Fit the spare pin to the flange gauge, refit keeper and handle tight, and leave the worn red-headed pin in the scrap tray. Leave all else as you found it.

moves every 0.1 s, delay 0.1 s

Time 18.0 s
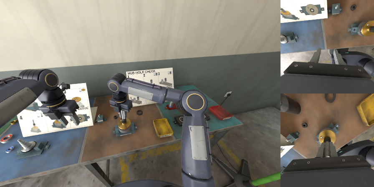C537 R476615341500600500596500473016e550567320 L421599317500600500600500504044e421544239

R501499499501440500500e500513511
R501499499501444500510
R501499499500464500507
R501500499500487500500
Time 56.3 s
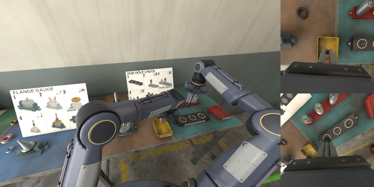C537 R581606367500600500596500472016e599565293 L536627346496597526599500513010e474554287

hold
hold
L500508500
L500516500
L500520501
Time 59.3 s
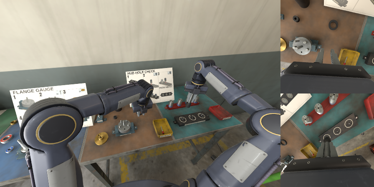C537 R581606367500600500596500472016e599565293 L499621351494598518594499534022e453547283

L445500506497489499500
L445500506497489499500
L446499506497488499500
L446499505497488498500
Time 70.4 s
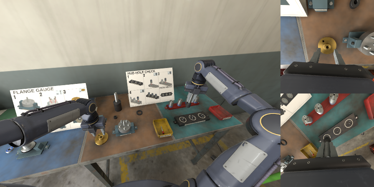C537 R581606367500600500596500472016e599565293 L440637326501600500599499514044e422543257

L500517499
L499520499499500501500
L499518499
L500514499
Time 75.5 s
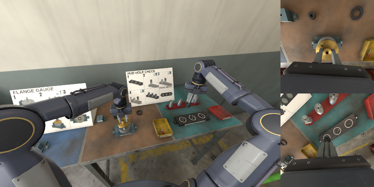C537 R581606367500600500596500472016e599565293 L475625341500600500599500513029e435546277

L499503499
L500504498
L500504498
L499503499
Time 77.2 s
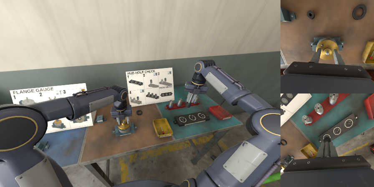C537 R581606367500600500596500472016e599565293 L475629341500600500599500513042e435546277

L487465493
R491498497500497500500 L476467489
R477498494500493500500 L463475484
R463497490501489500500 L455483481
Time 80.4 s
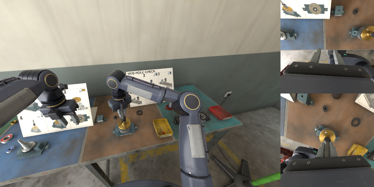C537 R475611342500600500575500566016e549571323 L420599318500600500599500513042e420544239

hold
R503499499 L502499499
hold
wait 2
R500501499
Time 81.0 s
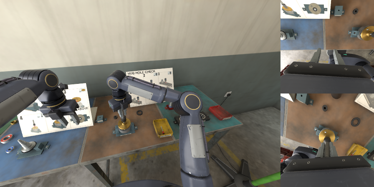C537 R475611342500600500575500566016e549571323 L420599318500600500599500513042e420544239

R500504498
R501505498
R501503499
R501502499
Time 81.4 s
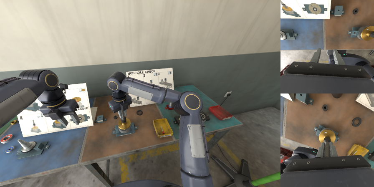C537 R475613341500600500575500566016e550571323 L420599318500600500599500513042e420544239

R501501499
hold
hold
R501500499500525500500
R501500499500550500500e500491492
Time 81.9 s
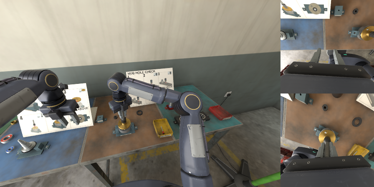C537 R475614341500600500575500566016e550571324 L420599318500600500599500513042e420544239

R501500499500560500500
R500500499500559500500
R500500499500561500500e498489490
R500500499500561500500
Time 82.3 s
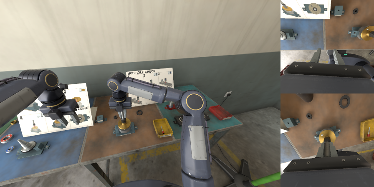C537 R475614341500600500600500492016e550566319 L420599318500600500599500513042e420544239

R500500499500560500500
R500500499500561500500
R500500499500560500500e497491491
R500500499500560500500
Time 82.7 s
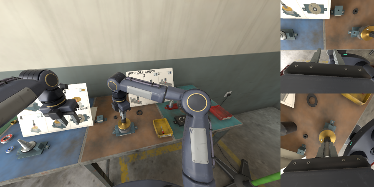C537 R475614341500600500555500417016e549561314 L420599318500600500599500513042e420544239

R500500499500560500500
R500500499500560500500
R500500499500561500500
R500500499500560500500e495494491
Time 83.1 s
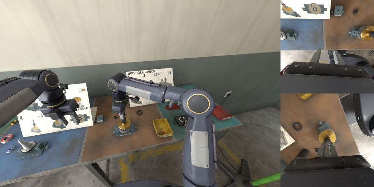C537 R475614341500600500469500405016e547557310 L420599318500600500599500513042e420544239

R500500499500560500500
R500500499500561500500
R500500499500561500500 L501499499500501500500
R500500499500560500500
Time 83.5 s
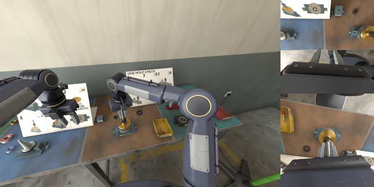C537 R475614341500600500406500465016e545553305 L420599318500600500599500513042e420544239

R500500500500559500500
R500500500500560500500e494496493
R500500499500560500500
R501500499500561500500
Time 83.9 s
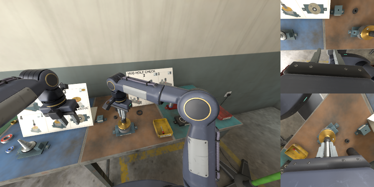C537 R475614341500600500414500551016e542551301 L420599318500600500599500512042e420544240

R501500499500560500500
R501500499500560500500
R501500499500560500500
R501500499500557500500
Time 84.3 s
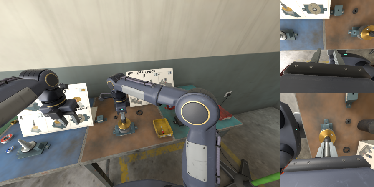C537 R475614341500600500487500599016e539549296 L420599318500600500599500512042e420544239

R501500499500536500500
hold
hold
hold
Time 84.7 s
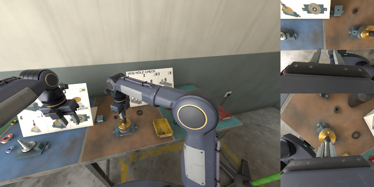C537 R475614341500600500540500592016e537548293 L420599318500600500599500512042e420544239

R501499499500500500500
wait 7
R501499499500500500510
R501499499500500500508
hold
hold
hold
hold
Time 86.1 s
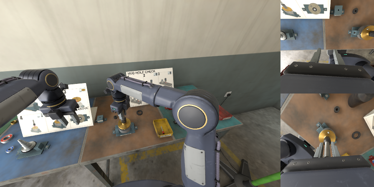C537 R475614341500600500540500592026e537548293 L420599318500600500599500512042e420544239

R501500499500494500500
R501500499500473500500
R501500499500451500500
R501500499500441500500
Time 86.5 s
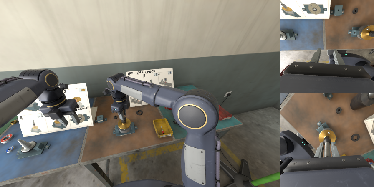C537 R475614341500600500524500597024e537548294 L420599318500600500599499512042e420544239

R501500499500440500500
R501500499500441501500
R501499499500440501500
R501499500500440500500e508507513
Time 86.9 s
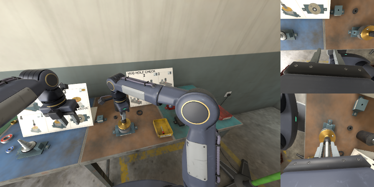C537 R475615341500600500440500580024e540549298 L420599318501600500599499512042e420544239

R500499499500440500500
R501499499500440500500
R501499499500439500500
R501500499500439500500
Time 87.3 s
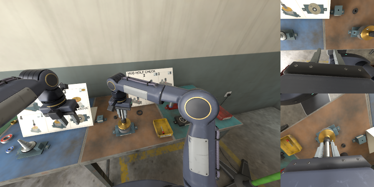C537 R475614341500600500400500504024e543552302 L420599318501600500599499512042e420544239

R501499499500440500500
R501499499500439500500e506509513
R501499499500440500500
R501500499500440500500
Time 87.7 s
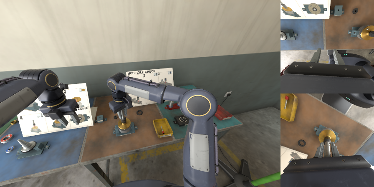C537 R475614341500600500436500424024e546555307 L420599318501600500599499512042e420544239

R500500499500440500500
R501499499500440500500
R501499499500440500500e505511513
R501499499500439501500
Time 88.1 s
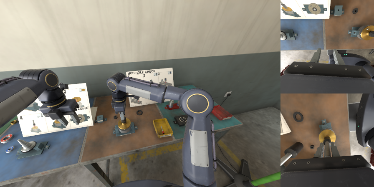C537 R475614341500600499519499402024e548559312 L420599318500600500599499512042e420544239

R501500499500439500500
R501500499501439500500
R501499499501439500500e503513513
R501499499500440500500
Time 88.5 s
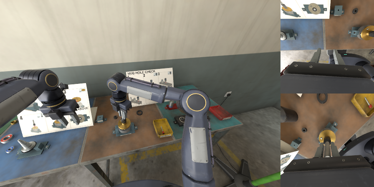C537 R475614341500600500589500454024e549563317 L420599318500600500599499512042e420544239

R501500499500445500477
R500499499500468500500
R501499499500489500500
hold
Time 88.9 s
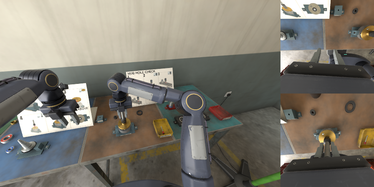C537 R475614341500600500597500525024e550568321 L420599318500600500599500512042e420544239

hold
hold
R501500499500506500500
R501500499500527500500
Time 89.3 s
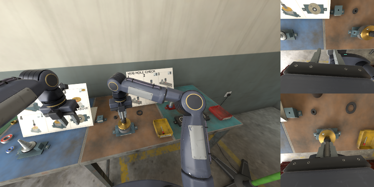C537 R475614341500600500596500527016e550568321 L420599318500600500599500512042e420544239

R500500499500549500500e498492492
R500500499500559500500
R500500499500559500500
R500500499500560500500
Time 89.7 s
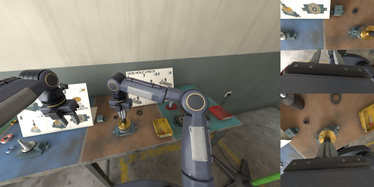C537 R475614341500600500594500467016e549564318 L420599318500600500599500512042e420544239

R500500499500560500500e497491490
R500500499500560500500
R500500499500559500500
R500500499500561500500
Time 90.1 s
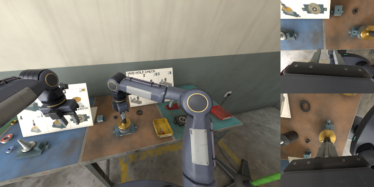C537 R475614341500600500534500406016e548559313 L420599318500600500599500512042e420544239

R500500499500560500500
R500500499500560500500e496493492
R500500499500560500500
R500500499500560500500
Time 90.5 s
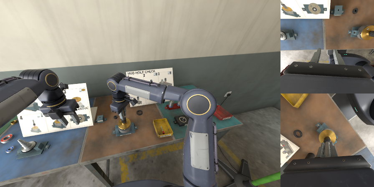C537 R475614341500600500447500415016e546555308 L420599318500600500599500512042e420544239

R500500499500560500500
R500500500500560500500
R500500500500560500500
R500500500500561500500
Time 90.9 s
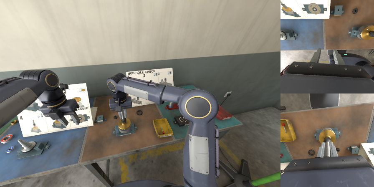C537 R475614341500600500401500488016e543552303 L420599318500600500599500512042e420544239

R500500500500561500500e494496492
R501500499500560500500
R501500499500560500500
R501500499500560500500
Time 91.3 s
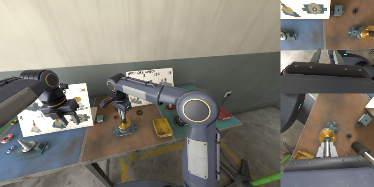C537 R475614341500600500430500571016e541550299 L420599318500600500599500512042e420544240

R501500499500560500500
R501500499500560500500
R501500499500554500510e494498494
R501499499500532500507
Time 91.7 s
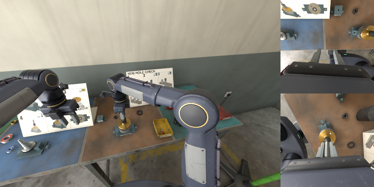C537 R475614341500600500513500599016e537548294 L420599318500600500599500512042e420544239

hold
hold
R501499499500500500500
hold
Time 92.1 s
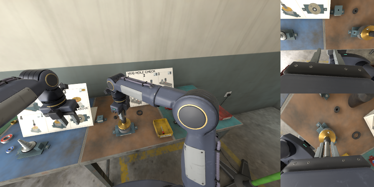C537 R475614341500600500540500592023e537548293 L420599318500600500599500512042e420544239

hold
R501500499
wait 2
R501499499500496500500
R501499499500475500500
R501499499500453500500
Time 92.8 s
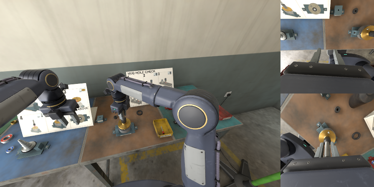C537 R475614341500600500534500594023e537548293 L420599318500600500599499512042e420544239

R501500499500441500500
R501500499500439500500
R501499499500441501500
R501499499500439501500
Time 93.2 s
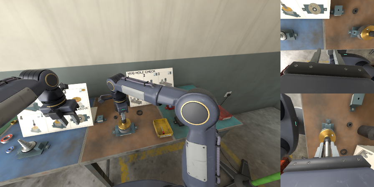C537 R475615341500600500452500588023e539549297 L420599318501600500599499512042e420544239

R501499500500439500500e508507513
R500500499500440500500
R501500499500439500500
R501499499500439500500
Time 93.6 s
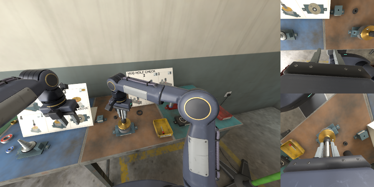C537 R475615341500600500401500517023e543551301 L420599318501600500599499512042e420544239

R501499499500439500500
R501499499500439500500
R501500499500440500500e506509513
R501500499500440500500
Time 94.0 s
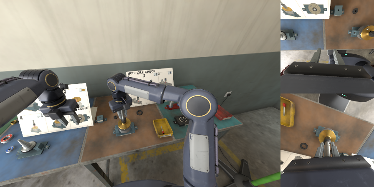C537 R475614341500600500426500433023e545554305 L420599318500600500599499512042e420544239

R501500499500440500500
R500499499500440500500
R501499499501440500500e505511513
R501500499500440500500
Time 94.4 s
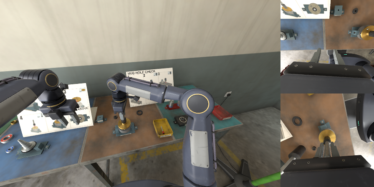C537 R475614341500600500506500400023e547558311 L420599318500600500599499512042e420544239

R501500500500439500500
R501499499500440500500
R501499498500439500500
R501500499500445500477
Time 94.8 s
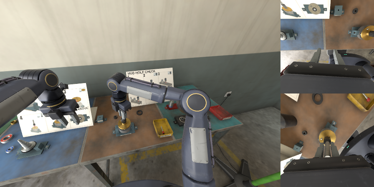C537 R475614341500600500583500444023e549562316 L420599318500600500599499512042e420544239

R501500500500466501500
R501499499500487500500
Re500503503
R500499499500504500500
